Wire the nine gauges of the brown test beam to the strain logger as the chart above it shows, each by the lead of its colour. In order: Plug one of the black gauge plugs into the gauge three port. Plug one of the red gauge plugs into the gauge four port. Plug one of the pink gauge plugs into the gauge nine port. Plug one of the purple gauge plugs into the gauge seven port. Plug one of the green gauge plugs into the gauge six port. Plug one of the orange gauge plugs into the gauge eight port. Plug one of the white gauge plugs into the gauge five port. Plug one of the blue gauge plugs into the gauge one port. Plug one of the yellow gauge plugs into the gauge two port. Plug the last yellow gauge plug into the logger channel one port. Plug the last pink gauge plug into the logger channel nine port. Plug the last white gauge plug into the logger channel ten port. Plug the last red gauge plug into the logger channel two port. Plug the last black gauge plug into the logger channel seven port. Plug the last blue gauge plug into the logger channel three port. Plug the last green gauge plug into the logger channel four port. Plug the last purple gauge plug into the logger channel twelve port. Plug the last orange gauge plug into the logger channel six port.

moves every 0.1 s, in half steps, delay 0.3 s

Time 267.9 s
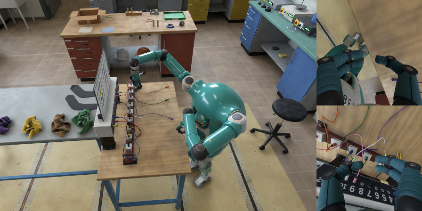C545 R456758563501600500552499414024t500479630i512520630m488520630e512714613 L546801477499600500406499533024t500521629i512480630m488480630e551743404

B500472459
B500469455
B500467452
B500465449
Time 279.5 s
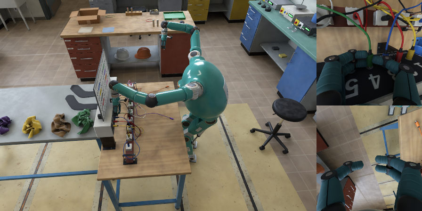C545 R516758718500600499481499402024t500479630i512520630m488520630e588714716 L422777506500596471503471404007t500514629i512489629m488490629e487727488

L488500496500506498500
L488500496500510498500
L486500496501512496500
L490500497501508496500
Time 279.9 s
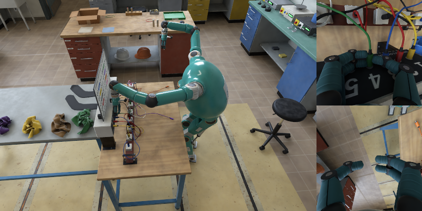C545 R516758718500600499481499402024t500479630i512520630m488520630e588714716 L422777506499596471502471404007t500514629i512489629m488490629e487727488

L490500497
L488502498
L486502498
hold
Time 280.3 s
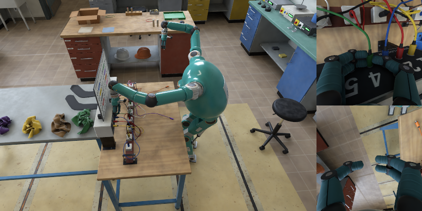C545 R516758718500600499481499402024t500479630i512520630m488520630e588714716 L421777505499596472495472404007t500514629i512489629m488490629e487727489

hold
L486502498
L484502498
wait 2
L498502500t500486491i500512494m500511494
L498500498t500495497i500504498m500504498
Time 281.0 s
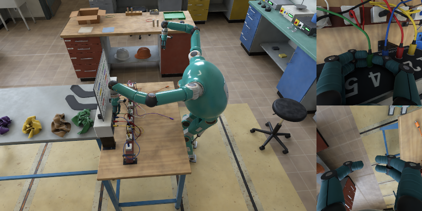C545 R516758718500600499481499402024t500479630i512520630m488520630e588714716 L421777505500596472495472404007t500513629i512489629m488490629e487727490

Lt500501500i500499500m500499500
L498500500t500502500i500499500m500498500
Lt500503500i500498500m500497500
Lt500504500i500497500m500496500
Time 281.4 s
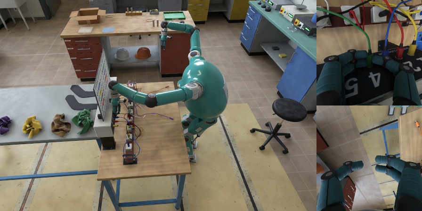C545 R515758718500600499481499402024t500479630i512520630m488520630e588714716 L421777505499596472495472404009t500514629i512488630m488489630e487727488

Lt500507500i500493500m500492500
Li500492501m500491501
Li500495500m500492501
Lt500502500i500499500m500494501
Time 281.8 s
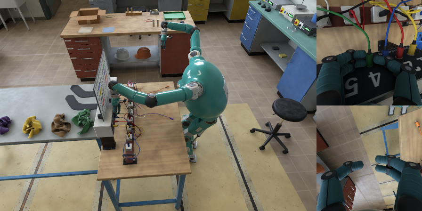C545 R515758718500600499481499402024t500479630i512520630m488520630e588714716 L421777505499596472495472404017t500519629i512484630m488485630e487727489

R501502496 L500496500
R502508472500494500500 L503476506
R501514444500488500500 L511450511m500502500
R503522414500480500500 L527426510502502500500t500498500m500501500
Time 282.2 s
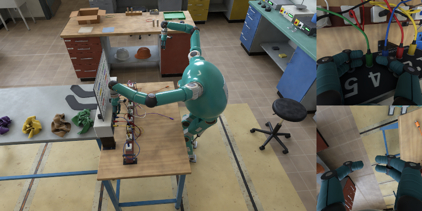C545 R515758718500600499481499402024t500479630i512520630m488520630e588714716 L421777505499596472495472404027t500523629i512480630m488477631e487727489

R505528390500474500500 L542414500t500495499i500501500m500502499e526450475
R506530380500468500500 L564432476506506499500t500498500i500500501m500501500e546454444
R506530382498464500500 L581462454510510497500t500497499i500502499m500502499e565472418
R504532379498460500500 L587488439514510498500t500496498i500504498m500504498
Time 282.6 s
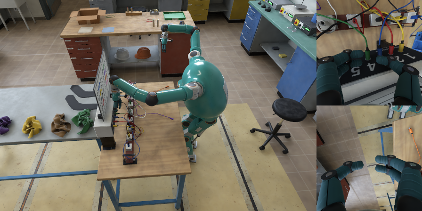C545 R516763700501600500495500400024t500479630i512520630m488520630e588714716 L426762507498596472494472404025t500522629i512480630m488478630e490720486

R504532379498456500500 L588504433517510496500t500501500i500499500m500502500
R504530381498452500500 L588504431517512496500t500502501i500498501m500501501
R505532384498452500500 L586506433519512496500
R506532380500448500500e385526483 L579504436519508494500
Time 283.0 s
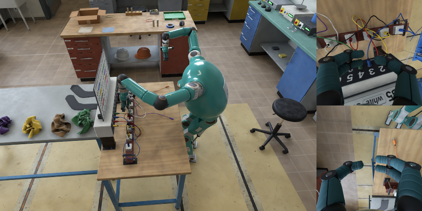C545 R518770673501600500526500403024t500479630i512520630m488520630e577717718 L445757495497598482487482403019t500518628i512483629m488480629e507716466

R506530380500444500500 L570500441517502494500
R504530381500442500500 L557500453515500496500
R506532382498440500500 L543500467510500497500
R505532386498440500500 L522502483506500499500
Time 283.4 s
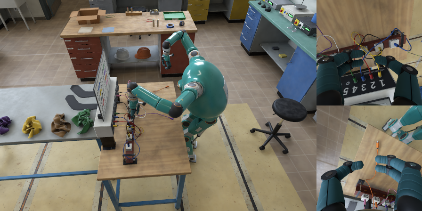C545 R519776647501600501561500421024t500479630i512520630m488520630e551723713 L462758481499600495481495402023t500521629i512480630m488480630e528716453

R505530390498440500500e389526407 L505500495502500498500
R504528392498438500500
R506526396500438500500
R507526400500438500500
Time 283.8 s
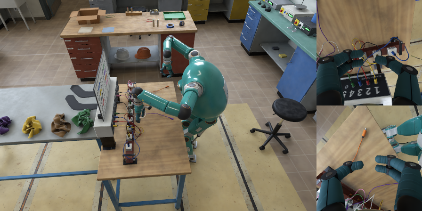C545 R520783622501600501590500457024t500479630i512520630m488520630e523731696 L468758477500600500480500402023t500521629i512480630m488480630e536715451

R507526402498438502500
R504528408498438502500
R503528416498440500500 L500500500
R504530428498444500500
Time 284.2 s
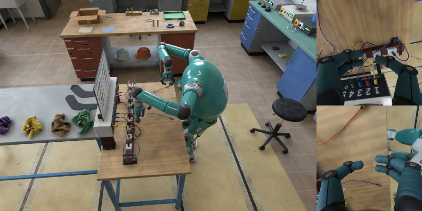C545 R521789599500600501600500504024t500479630i512520630m488520630e507736672 L468758477500600500480500402023t500521629i512480630m488480630e535715451

R504532440498452502500
R504534458500468502500
R501534474500482500500
R500522488498492500500
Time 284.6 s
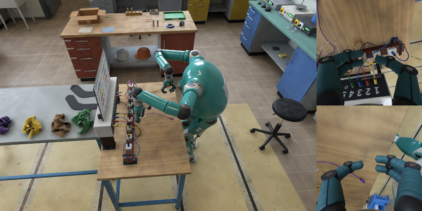C545 R522796583500600500589500545024t500479630i512520630m488520630e501742654 L468758477500600500480500402023t500521629i512480630m488480630e535715451

hold
hold
R500500500
hold
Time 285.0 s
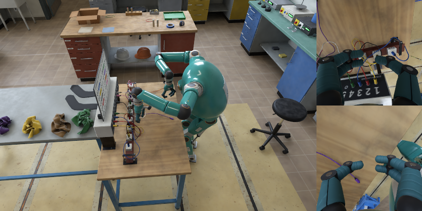C545 R522801579500600500585500553024t500479630i512520630m488520630e501745651 L468758477500600500480500402023t500521629i512480630m488480630e535715451

hold
B500500501
B500501508
B500504520
B500507534
B500510547
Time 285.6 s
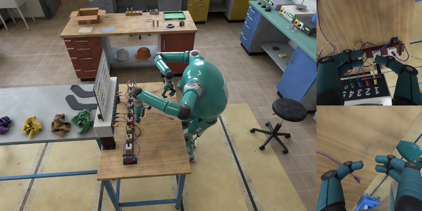C545 R522801579500600500585500553024t500479630i512520630m488520630e500745650 L469758476500600500481500402023t500521629i512480630m488480630e537715450

B499512558
B499513565
B499513570
B499514572
